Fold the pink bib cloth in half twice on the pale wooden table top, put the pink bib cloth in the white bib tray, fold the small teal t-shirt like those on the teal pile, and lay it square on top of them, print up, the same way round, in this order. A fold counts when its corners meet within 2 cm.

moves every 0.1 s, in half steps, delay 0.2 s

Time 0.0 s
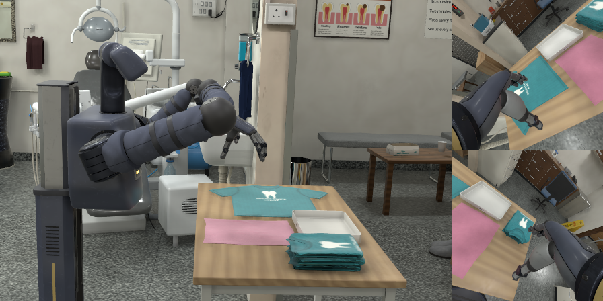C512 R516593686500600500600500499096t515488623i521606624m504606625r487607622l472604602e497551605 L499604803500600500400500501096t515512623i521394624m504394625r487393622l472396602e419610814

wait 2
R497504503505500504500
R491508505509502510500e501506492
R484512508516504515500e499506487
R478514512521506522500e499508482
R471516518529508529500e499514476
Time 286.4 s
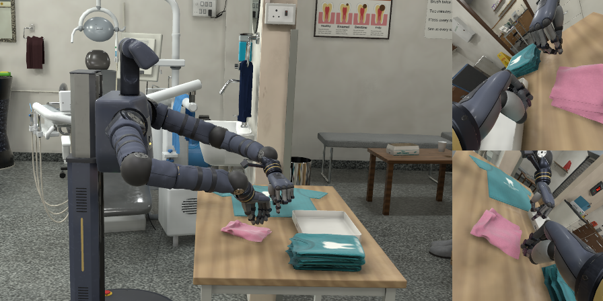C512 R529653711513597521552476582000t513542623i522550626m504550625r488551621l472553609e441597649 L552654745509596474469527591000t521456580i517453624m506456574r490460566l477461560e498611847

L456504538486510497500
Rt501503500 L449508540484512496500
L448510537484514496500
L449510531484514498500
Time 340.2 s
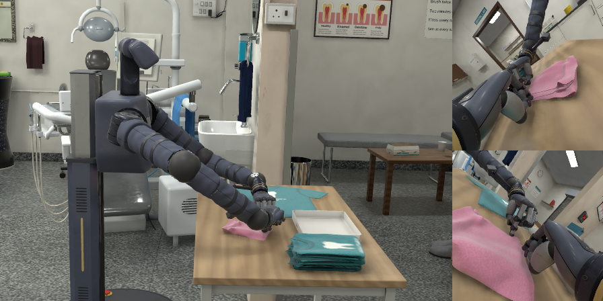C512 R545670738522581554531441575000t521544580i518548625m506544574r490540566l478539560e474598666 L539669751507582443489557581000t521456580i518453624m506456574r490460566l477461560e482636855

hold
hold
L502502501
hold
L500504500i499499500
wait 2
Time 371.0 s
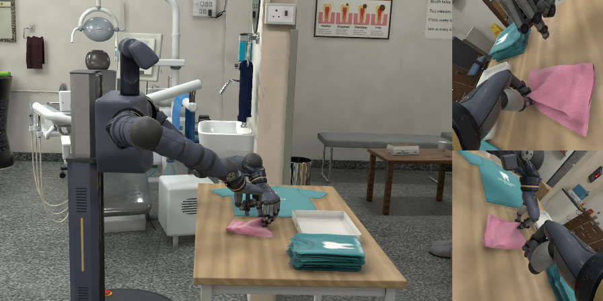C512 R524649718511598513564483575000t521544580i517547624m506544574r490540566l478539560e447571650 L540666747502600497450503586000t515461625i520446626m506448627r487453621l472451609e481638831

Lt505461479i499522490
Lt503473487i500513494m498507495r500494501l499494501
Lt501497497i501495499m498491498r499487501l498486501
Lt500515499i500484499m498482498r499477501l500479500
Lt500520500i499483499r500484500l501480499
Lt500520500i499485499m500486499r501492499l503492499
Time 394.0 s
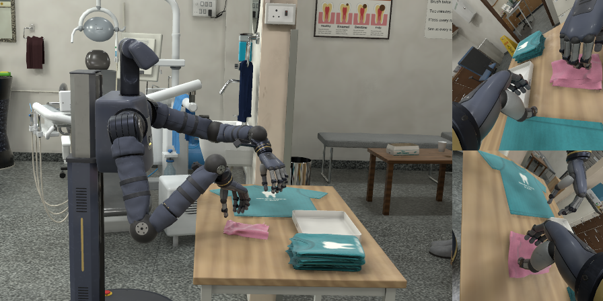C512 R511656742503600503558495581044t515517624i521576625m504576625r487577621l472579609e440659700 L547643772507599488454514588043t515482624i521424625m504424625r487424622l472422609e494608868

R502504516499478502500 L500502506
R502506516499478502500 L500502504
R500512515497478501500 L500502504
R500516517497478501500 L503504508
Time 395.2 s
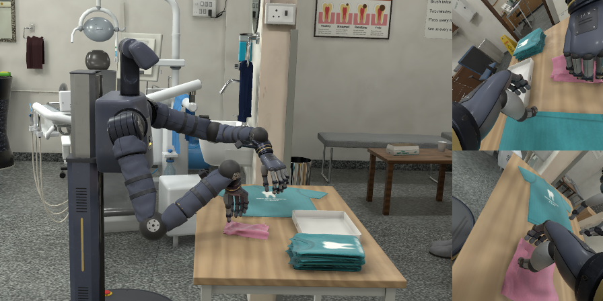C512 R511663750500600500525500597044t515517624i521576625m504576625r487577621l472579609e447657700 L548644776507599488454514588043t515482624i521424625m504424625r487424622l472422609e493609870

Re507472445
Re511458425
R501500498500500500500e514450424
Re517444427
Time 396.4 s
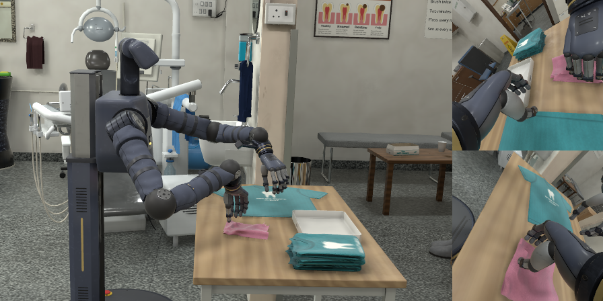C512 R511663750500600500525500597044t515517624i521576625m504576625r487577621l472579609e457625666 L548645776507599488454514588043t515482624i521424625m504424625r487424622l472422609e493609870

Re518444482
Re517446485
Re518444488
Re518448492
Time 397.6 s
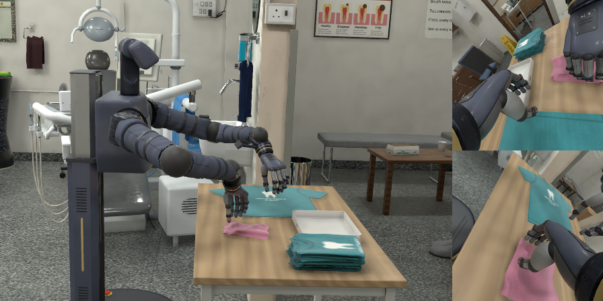C512 R511663750500600500525500597044t515517624i521576625m504576625r487577621l472579609e468592661 L548644776507599488454514588043t515482624i521424625m504424625r487424622l472422609e493609870

hold
R499504502
R499508502
R500510500
R500510500
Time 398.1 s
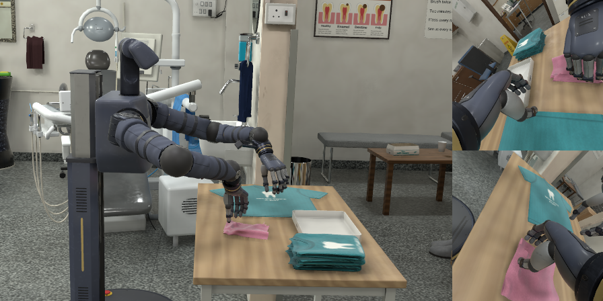C512 R511664750500600500525500597044t515517624i521576625m504576625r487577621l472579609e468593661 L548644776507599488454514588043t515482624i521424625m504424625r487424622l472422609e493609870

R500512500
R500514500
R500514500
R498512499
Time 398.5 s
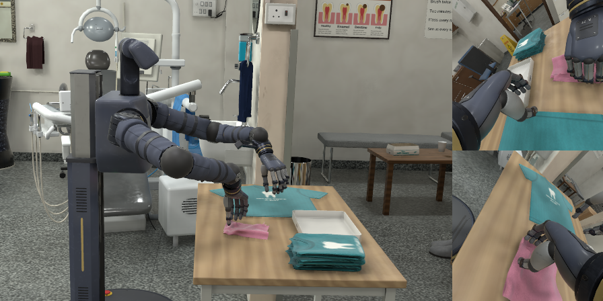C512 R511667750500600500525500597044t515517624i521576625m504576625r487577621l472579609e468594661 L548644776507599488454514588043t515482624i521424625m504424625r487424622l472422609e493609870

R498510499
R500508500
R500506500
hold
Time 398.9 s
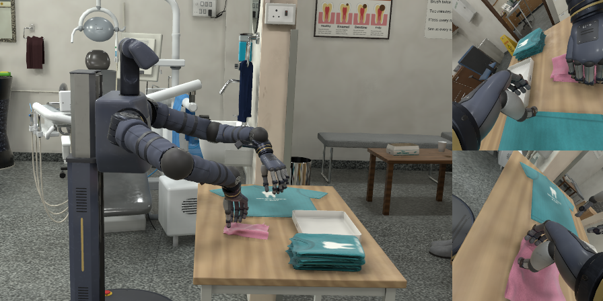C512 R511669750500600500525500597044t515517624i521576625m504576625r487577621l472579609e468595661 L548644776507599488454514588043t515482624i521424625m504424625r487424622l472422609e493609870

Ri501501501
Rt501501500
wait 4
Ri500502500
Rt500503500i500497500m500498500r500498500l500497500
Rt500505500i500494500m500495500r500495500l500494500
hold
Ri500494500m500495500r500495500l500494500
Rt500504500i500494500m500495500r500495500l500495500
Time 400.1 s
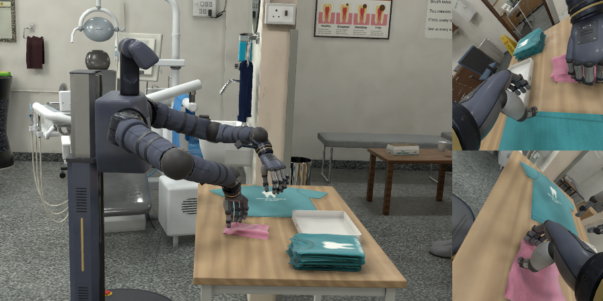C512 R511669750500600500525500597038t515519624i521572626m504573625r487574621l472575609e468595661 L548644776507599488454514588043t515482624i521424625m504424625r487424622l472422609e493609870

Rt500504500i500494500m500495500l500495500
Rt500505500i500493500m500495500r500495500l500495500
Rt500505500i500493500m500495500r500495500l500495500
Rt500506500i500493500m500495500l500495500
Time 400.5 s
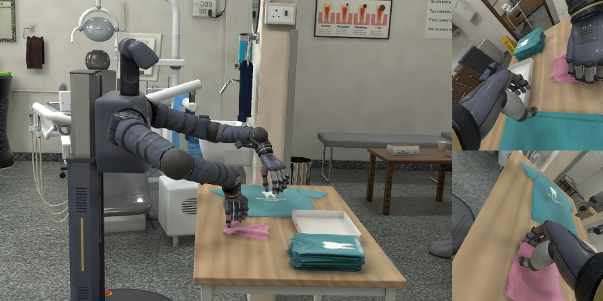C512 R511668750500600500525500597030t515521624i521565626m504567625r487568621l472569609e468595661 L548644776507599488454514588043t515482624i521424625m504424625r487424622l472422609e493609870

Rt500506500i500493499m500495500r500495500l500495500
Rt500507500i500492499m500495500r500495500l500495500
Rt500507500i500493500m500495500r500495500l500495500
Rt500508500m500495500r500495500l501495500
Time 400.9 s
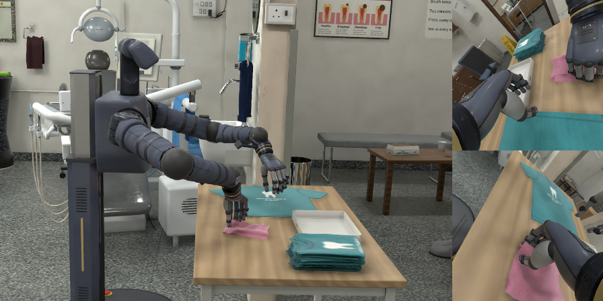C512 R511668750500600500525500597019t515525625i521557626m504561625r487563621l472563609e468595661 L548644776507599488454514588043t515482624i521424625m504424625r487424622l472422609e493609870

Rt501509499i500493499m500495500r500495500l501495500
Rt501504499i500493498m500495500r500495500l500495500
Rm500495500r500495500l500495500
Rm500495500r500495500l500495500
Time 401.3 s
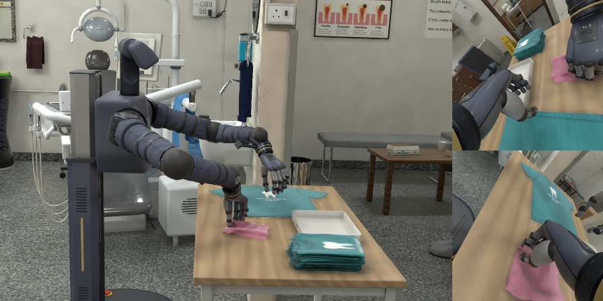C512 R511668750500600500525500597009t514530625i522551626m504555626r487556622l473556609e468595661 L548644776507599488454514588043t515482624i521424625m504424625r487424622l472422609e493609870

Rm500494500r500495500l500495500
Rt501507499i499496499m500499499r500494500
Rt502521494i498490496m500496497
Rt504534487i497483492m501492495
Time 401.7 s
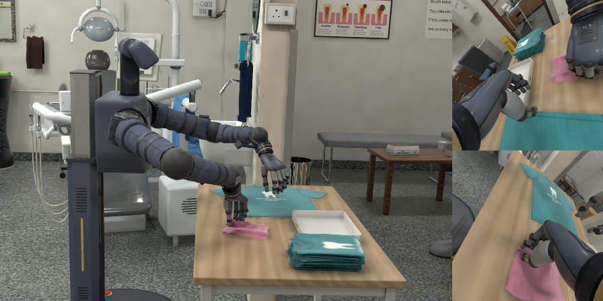C512 R511668750500600500525500597005t514529625i522548625m504550626r487550622l472550609e469595661 L548644776507599488454514588043t515482624i521424625m504424625r487424622l472422609e493609870

R499506497t505538482i497480490m501490495
Rt505537482
Rt505537482m501489494
Rt505538482
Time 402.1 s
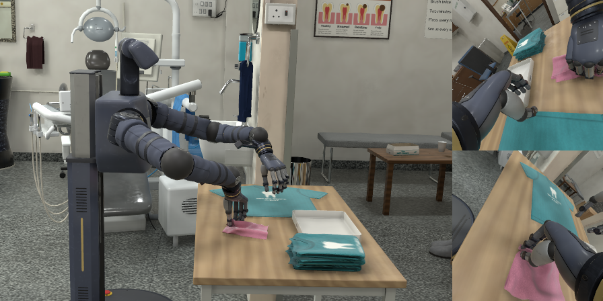C512 R511668750500600500525500597001t514533624i521547625m504551626r487547622l472549609e468595661 L548644776507599488454514588043t515482624i521424625m504424625r487424622l472422609e493609870

Rm501488494
hold
hold
hold
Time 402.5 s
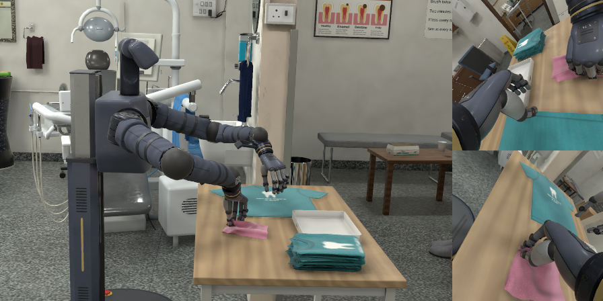C512 R511668750500600500525500597000t515533624i521547625m509550625r487547622l472549609e468595661 L548644776507599488454514588043t515482624i521424625m504424625r487424622l472422609e493609870

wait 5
R499504497503500499500 L497506490
R499500497507500499500 L494514478502502501500
R499498497512500498500 L489520468
R500494496517500496500 L487522462502504501500
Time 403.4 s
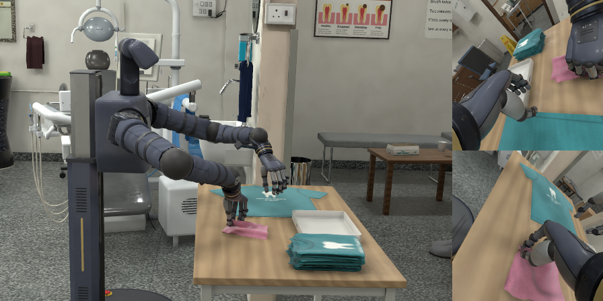C512 R511668750501600503525497597000t515533624i521547625m509550626r487547622l472549609e467595661 L547646774506599488455513588043t515482624i521424625m504424625r487424622l472422609e493610868

R500494496522500494500 L486522460502504501500
R497496497526500495500 L486520460504502502500
R499496497526500493500 L489520463
R500498496525500493500 L491518468502500501500
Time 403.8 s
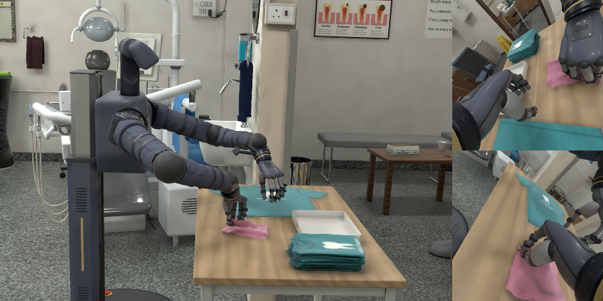C512 R510667750504598518524481595000t515534624i521547625m509551626r487547622l472549609e461598657 L544651765505599490456511589043t515482624i521424625m504424625r487424622l472422609e495612861

R499500497522500494500 L495512476502500501500
R499500497519500495500 L496508483502502501500
R499500497517500496500 L497504490
R501502498512500498500 L498502495
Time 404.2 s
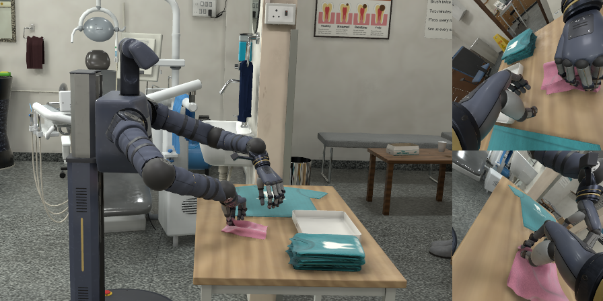C512 R510666750509593534523464590000t515534624i521548625m509551626r487547622l472549609e454603655 L543654760504600492457509590043t515482624i521424625m504424625r487424622l472422609e495613856

hold
hold
hold
R498500499501500498500 L498500495
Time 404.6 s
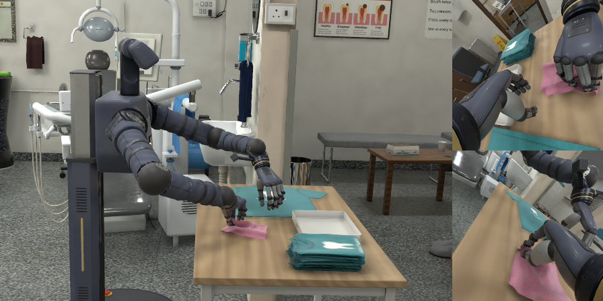C512 R511667750510591539523460589000t515534624i521548625m509551626r487547622l472549609e453605655 L543654759504600492457509590043t515482624i521424625m504424625r487424622l472422609e495613856

R498500499500502496500 L493502486502498501500
R497500501499504493500 L489506480
R497500501499504491500 L486510475502498501500e506496481
R499500502499504491500 L484514470502498501500
R499500502500504489500 L482518469504498502500
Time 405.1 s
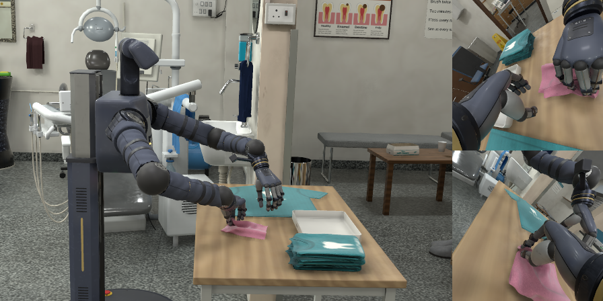C512 R510666750514591539523459588000t515534624i521548625m509551626r487547622l472549609e451605654 L541655756504600493456508590043t515482624i521424625m504424625r487424622l472422609e496613853

R497500501498504488500 L482522469503496503500
R498500499498506488500 L485522472502496501500
R498500499500506489500 L488524478502496501500
R496500500499504491500 L490524483504496502500
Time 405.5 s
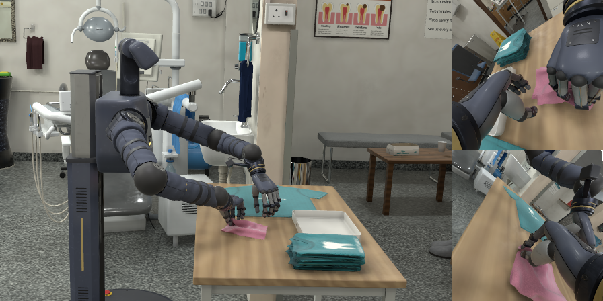C512 R511666750523590537523458588000t515534624i521548625m509551626r487547622l472549609e449604653 L537659749502600495454505589043t515482624i521424625m504424625r487424622l472422609e496615847

R497500501499502491500 L493520486502496501500
R500500500500502494500 L497514492502496501500
hold
hold
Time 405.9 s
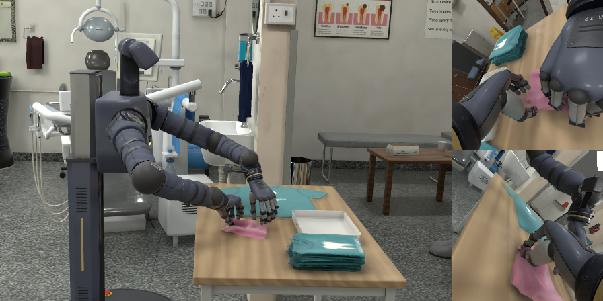C512 R510667750530588536522457587000t515534624i521548625m509551626r487547622l472549609e448604652 L536664745502600497451503587043t515482624i521424625m504424625r487424622l472422609e496617843

L500500500
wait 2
L501500498
L502502496
L502504496
L502506496
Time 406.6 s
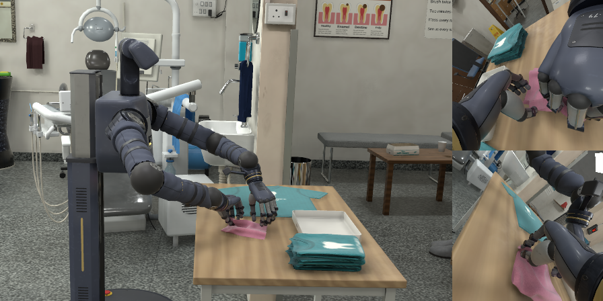C512 R510666749531588536522456587000t515534624i521548625m509551626r487547622l472549609e448604652 L536665745501600498451503587043t515482624i521424625m504424625r487424622l472422609e496617842

L502508496
L502510496
L501510498
L500510500
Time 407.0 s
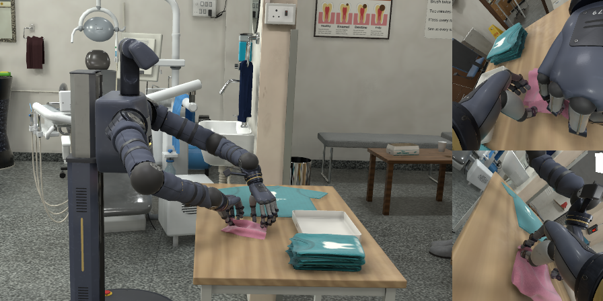C512 R510666749531588536522456587000t515534624i521548625m509551626r487547622l472549609e448604652 L536666744501600498451503587043t515482624i521424625m504424625r487424622l472422609e495617841

L500510500
L500510500
hold
L499506502
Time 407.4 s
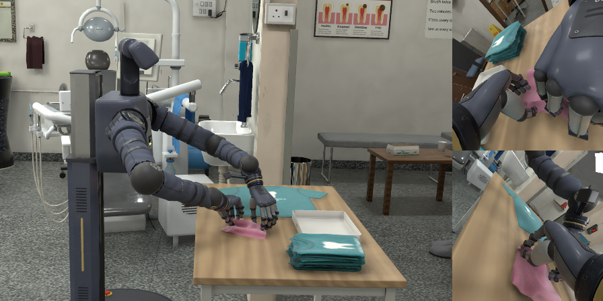C512 R510666750531588536522456587000t515534624i521548625m509551626r487547622l472549609e448604652 L536668744501600498451503587043t515482624i521424625m504424625r487424622l472422609e495618841

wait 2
Lt500495500i500504500m500505500r500505500l500506500
hold
L500506500i500504500m500505500r500505500l500506500
Lt500495500i500504500m500505500r500505500l500506500
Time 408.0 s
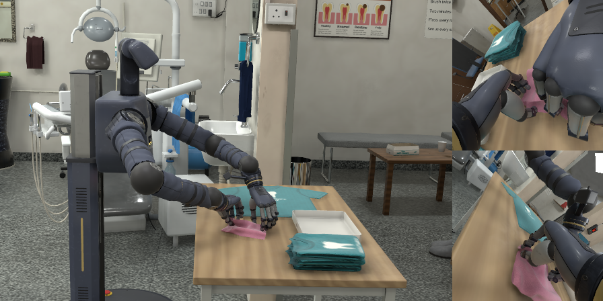C512 R510666750531588536522456587000t515534624i521548625m509551626r487547622l472549609e448604652 L536668744501600498451503587040t515481624i521425625m504427625r487426622l472425609e495618841

Li500504500m500505500r500505500l500505500
Lt500496500i500504500m500505500r500505500l501505500
Lt500495500i500504500m500505500r500505500l501505500
Li500504500m500505500r500505500l500505500
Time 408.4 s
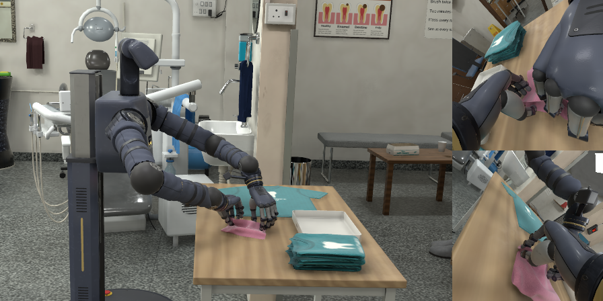C512 R510666750531588536522456587000t515534624i521548625m509551626r487547622l472549609e448604652 L536668744501600498451503587032t515478624i521430625m504433625r487432622l472432609e495618841

Lt500495500i500504500m500505500r500505500l500504500
Lt500495500i500505500m500505500r500505500l500504500
Lt500494500i500505500m500505500r500505500l500504500
Lt500494500i500505500m500505500r500505500l500504500
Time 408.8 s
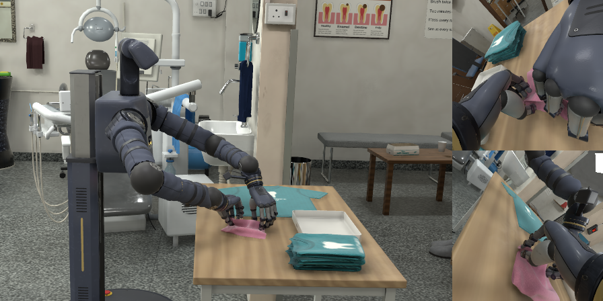C512 R510666750531588536522456587000t515534624i521548625m509551626r487547622l472549609e448604652 L536668744501600498451503587024t515475625i521434625m504439625r487438622l472437609e495618841

Lt500494500i500505500m500505500r500505500l500504500
Lt500493500i500505500m500505500r500505500l500505500
Lt500493500i500506500m500506500r500505500l500505500
Lt501492500i500507500m500506500r500505500l500505500
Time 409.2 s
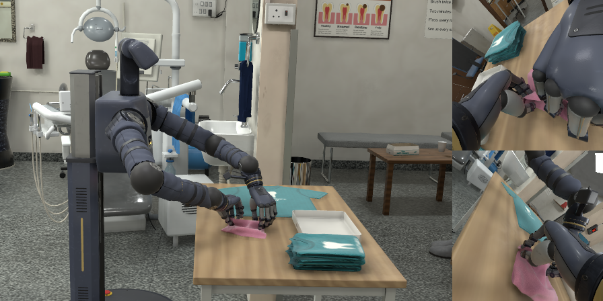C512 R510666750531588536522456587000t515534624i521548625m509551626r487547622l472549609e448604652 L536668744501600498451503587014t515471625i521439626m504444626r487444622l472442609e495618841

Lt501497499i500507499m500506499r500505500l500505500
Li500508499m500505499r500505500l500505500
Li500508499
Li500507498
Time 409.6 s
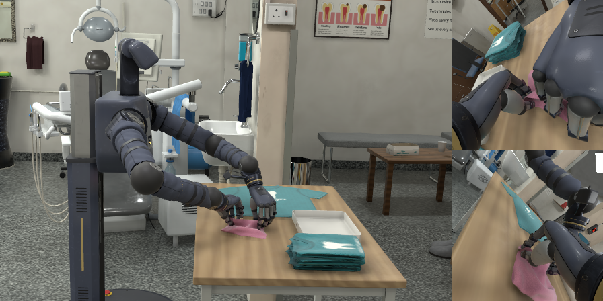C512 R510666750531588536522456587000t515534624i521548625m509551626r487547622l472549609e448604652 L536668744501600498451503587005t514467625i521445626m503450626r487450622l472449609e495618841

Lt501489498m501503499
Lt503474491i499511495m501506496
Lt505462483i498517491m502510494
Lt506459480i497519490m501512493
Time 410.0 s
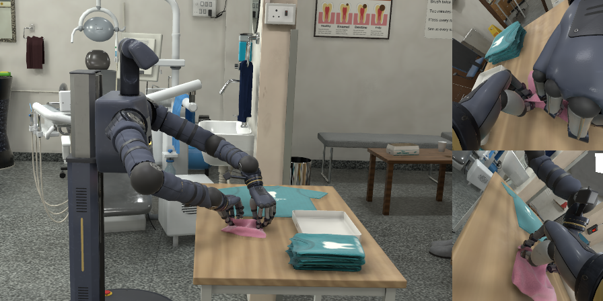C512 R510666750531588536522456587000t515534624i521548625m509551626r487547622l472549609e448604652 L536668744502600497451503587002t514468625i522451625m504452626r487453622l472451609e495618841

Lm502511494
hold
hold
hold
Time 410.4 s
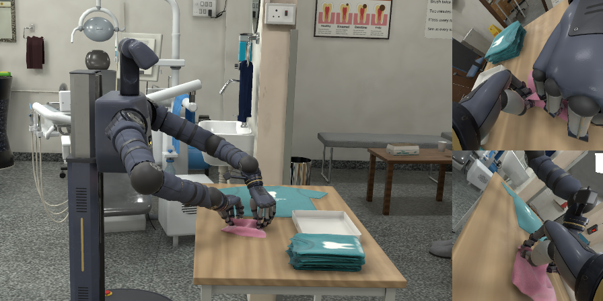C512 R510666750531588536522456587000t515534624i521548625m509551626r487547622l472549609e448604652 L536668744502600497451503587000t515466625i522449626m505452626r487453622l472451609e495618841

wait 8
L499502502
R500498500 L499496502
R500494500 L500486500t505462481
R500492500 L500476500
R500486500 L499470497
R499478497 L499468497
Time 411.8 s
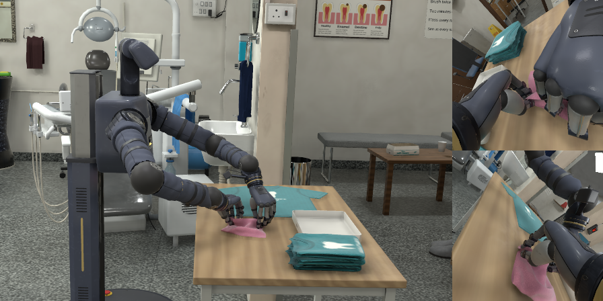C512 R510666749531588536523456587000t515534624i521548625m509551626r487547622l472549609e448604652 L536666744501600498451503587000t515465625i522449626m505451626r487453622l472451609e495617841

R498472495 L499466493
R499468493 L499466491
R499466491 L497470490
R497466490 L499474493
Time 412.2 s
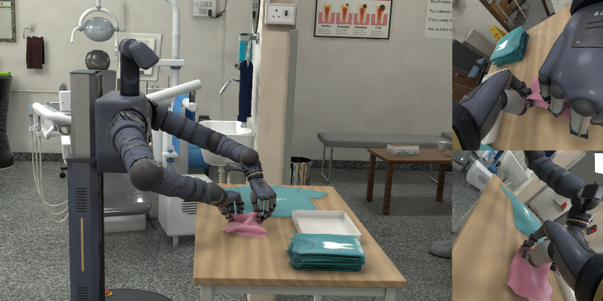C512 R510661749531588536523456587000t515534624i521548625m509551626r487547622l472549609e447600651 L536659743501600498451503587000t515465625i522449626m505451626r487453622l472451609e497614840

R499472493 L498482495
R500480496 L500488496
L502492496
R500498500 Le502492501
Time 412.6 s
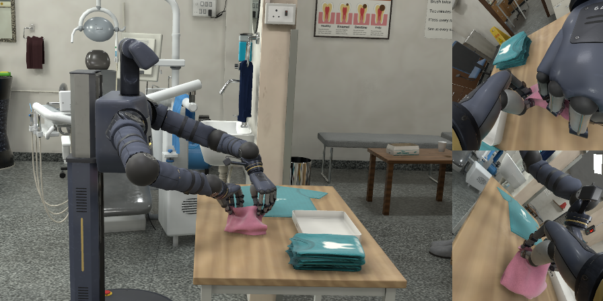C512 R510654747531588536522456587000t515534624i521548625m509551626r487547622l472549609e444596650 L535654741501600498451503587000t515465625i522449626m505451626r487453622l472451609e498612839

L500500500
hold
hold
hold
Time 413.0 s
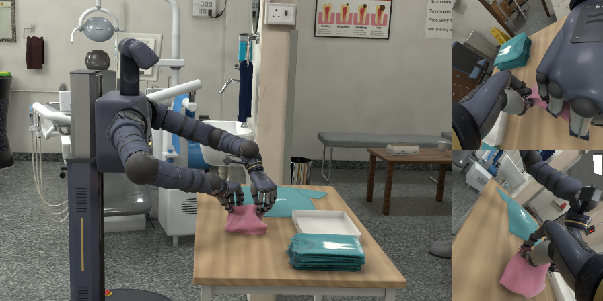C512 R510653747531588536522456587000t515534624i521548625m509551626r487547622l472549609e444596650 L536654741501600498451503587000t515465625i522449626m505451626r487453622l472451609e498611839

R500490500500498500500 L499492502500498500500
R500480500500496500500 L498482504500496500500
R500470500500494500500 L500468506500492500500
R499462502500490500500 L501460509500490500500
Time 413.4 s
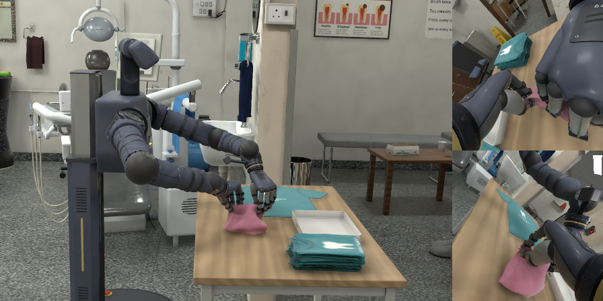C512 R510651747530588537521456587000t515534624i521548625m509551626r487547622l472549609e444596649 L536652741501600498449503586000t515465625i522449626m505451626r487453622l472451609e498610839

R499454502500486500500 L503454514500488500500
R501450503500484500500 L503452519500486500500
R505450504500482500500 L504450521500482500500
R506452507500480500500 L506450522500478500500
